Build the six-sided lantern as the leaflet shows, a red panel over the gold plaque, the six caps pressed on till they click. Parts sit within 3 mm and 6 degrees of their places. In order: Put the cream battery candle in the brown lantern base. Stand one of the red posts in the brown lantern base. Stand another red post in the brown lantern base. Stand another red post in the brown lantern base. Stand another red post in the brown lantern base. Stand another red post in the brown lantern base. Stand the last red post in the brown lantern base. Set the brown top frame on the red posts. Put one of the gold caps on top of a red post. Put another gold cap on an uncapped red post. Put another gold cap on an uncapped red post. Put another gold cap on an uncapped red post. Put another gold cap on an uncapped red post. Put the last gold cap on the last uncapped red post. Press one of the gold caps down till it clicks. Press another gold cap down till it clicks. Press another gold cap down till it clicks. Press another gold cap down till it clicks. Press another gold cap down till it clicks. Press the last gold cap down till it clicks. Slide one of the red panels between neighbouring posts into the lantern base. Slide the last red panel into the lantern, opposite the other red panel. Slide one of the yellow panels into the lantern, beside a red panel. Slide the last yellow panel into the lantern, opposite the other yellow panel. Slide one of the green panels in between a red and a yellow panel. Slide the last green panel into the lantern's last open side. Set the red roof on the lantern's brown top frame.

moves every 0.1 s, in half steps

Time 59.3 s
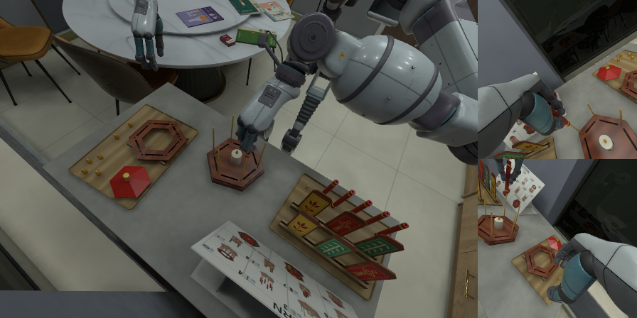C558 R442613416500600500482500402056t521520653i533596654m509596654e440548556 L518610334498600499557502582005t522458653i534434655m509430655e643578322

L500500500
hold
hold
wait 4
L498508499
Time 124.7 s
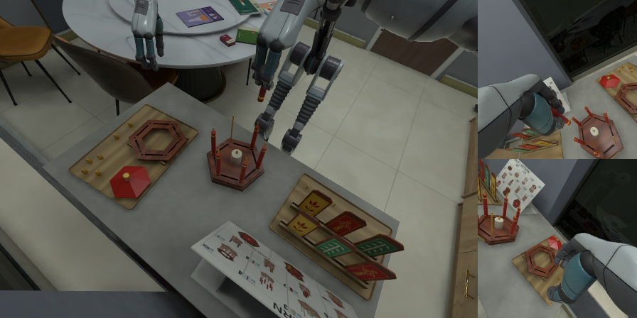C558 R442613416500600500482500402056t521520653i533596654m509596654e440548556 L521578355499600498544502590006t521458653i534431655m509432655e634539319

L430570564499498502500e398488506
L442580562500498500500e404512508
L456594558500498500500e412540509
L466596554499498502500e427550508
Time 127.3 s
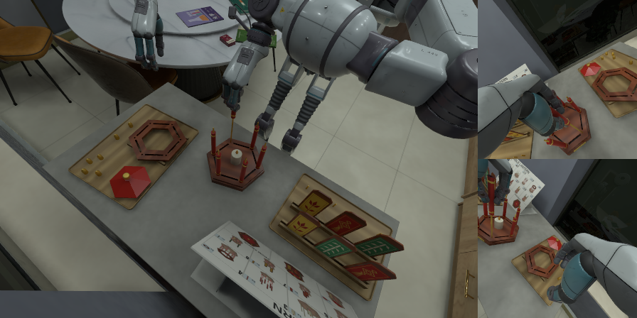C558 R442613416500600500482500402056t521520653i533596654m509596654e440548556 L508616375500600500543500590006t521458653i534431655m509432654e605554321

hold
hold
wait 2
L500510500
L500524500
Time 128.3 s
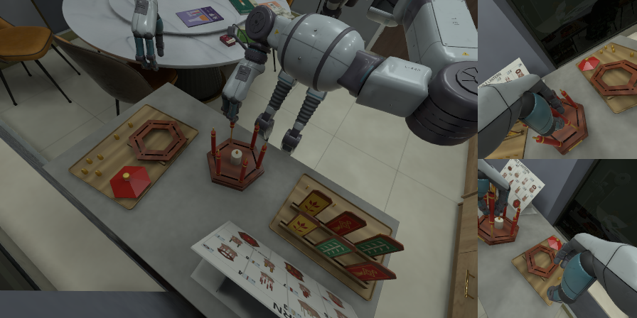C558 R442613416500600500482500402056t521520653i533596654m509596654e440548556 L508630375500600501543499590006t522458653i534431655m509432654e604560322

L501592498e500552506
L501590498e499550508
L501578498t501495499e502544507
L500560500i499504499e500532506
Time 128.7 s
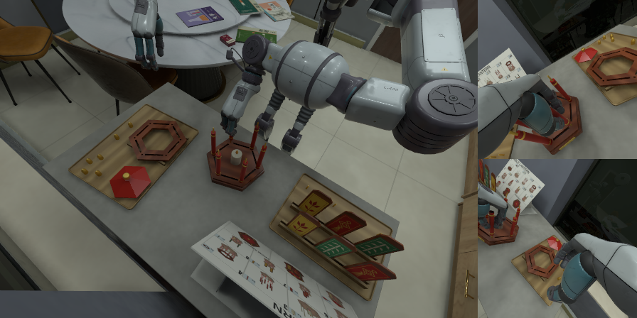C558 R442613416500600500482500402056t521520653i533596654m509596654e440548556 L508647375500600501543499590007t522459653i534432655m509432654e604570323

L501542498
L501528498
L501514498i499504498
hold
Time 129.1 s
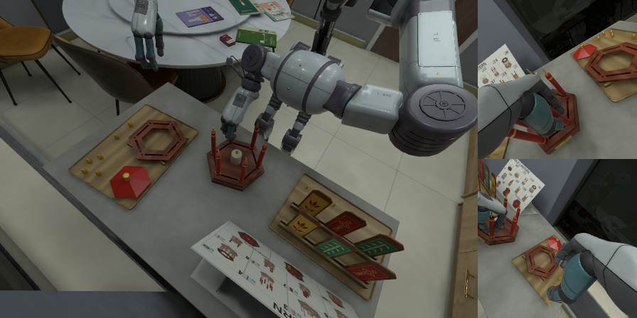C558 R442613416500600500482500402056t521520653i533596654m509596654e440548556 L508652375500600501543500590006t522459653i534432655m509432654e604574324

hold
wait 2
R503504491t500499500i500501500m500501500 L501498498t500497499i500501499
R507512479500504500500 Lt500499500i500499500
R512530466500512500500 Lt500501500m500499500
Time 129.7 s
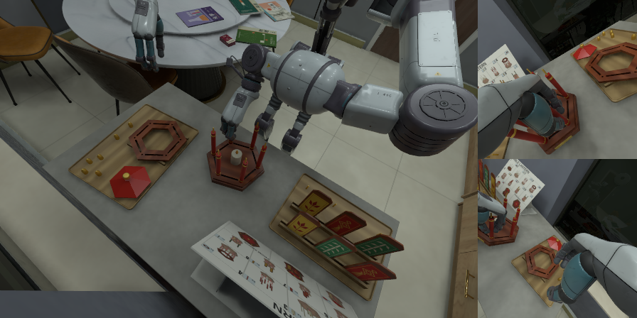C558 R442614414500600500482500402057t521519653i533596654m509597654e439547554 L508652375500600501543500590007t522459653i534431654m509432654e604574324

R518546455500520500500i500501500 Lt500501500
R520558450500528500500 Lt500501500i500499500m500498500
R520564450499534502500e467478414 L500498500t500501500m500498500
R519564454499538502500e469482408 L500490500t500505500i500494500m500494500
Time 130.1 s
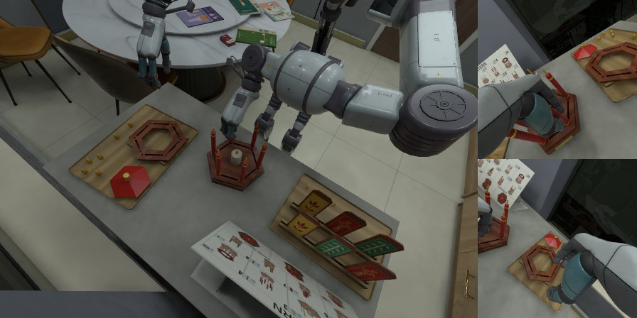C558 R446625405501600501464501407058t521519653i534597654m509597654e433544540 L508652375500600500543500590010t522461654i534430655m509431654e604574324

R518560455499540502500e471496409 L500478500t500509499i500489500m500489500
R517560459499540502500e474504406 L499454502t500510499i500486500m500486500
R514562460499540502500e477510405 L499434502t500510500i500487500m500486501
R513560462499540504500e480514402 L499416502i500491500
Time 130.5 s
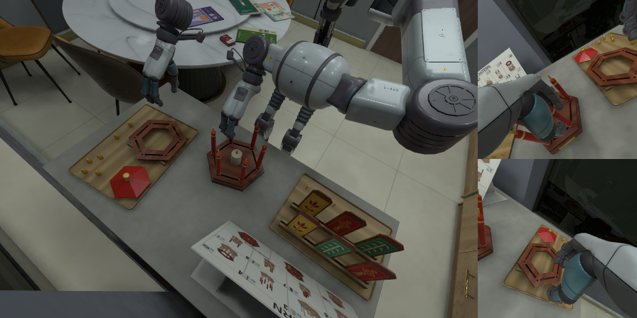C558 R449637397501600500440501420058t521519653i534597654m509597654e428544522 L508644375500600500543500590034t522471653i534417654m509417654e604569323

R516562461499540502500e485520395 L501412498t500503500m500495500
R517568459499538502500e489526390 L508424496t500499500
R516570457499538502500e494530387 L515434486
R517574459499532502500e500540394 L538452471501504498500
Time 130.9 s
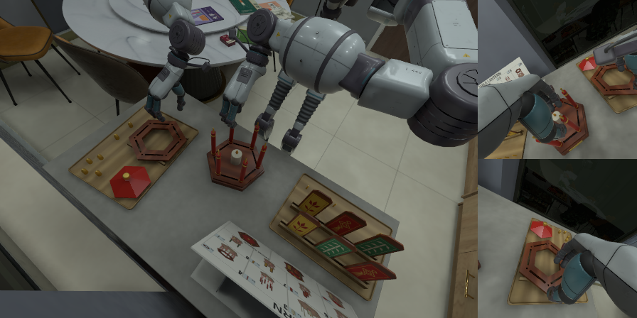C558 R453651389501600500421501438058t521519653i534597654m509597654e425548501 L510628374500600500543500590041t522473653i534412655m509412654e607560321

R513568462499526502500e503538410 L557458453500508500500
R509552474 L577462440500512500500
R507534486501506503500 L587468435502514501500e648470489
R504514495 L590468432502518501500e661468500
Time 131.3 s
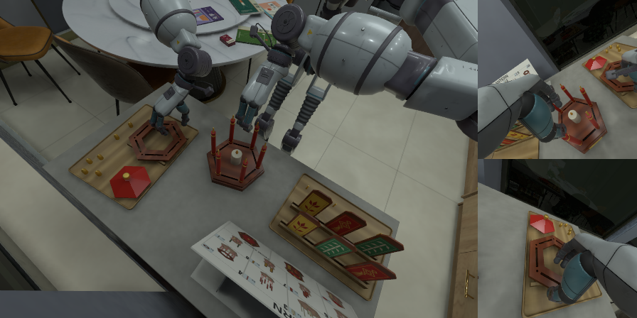C558 R455662383500600500414500448058t521519653i534597654m509597654e426555487 L523621363500600500549500587040t522472653i534412655m509412654e629554318

L590474432503520499500e666472511
L590478432501520498500e667482521
L589478430500520500500e668484535
L589478430501522503500e670486548
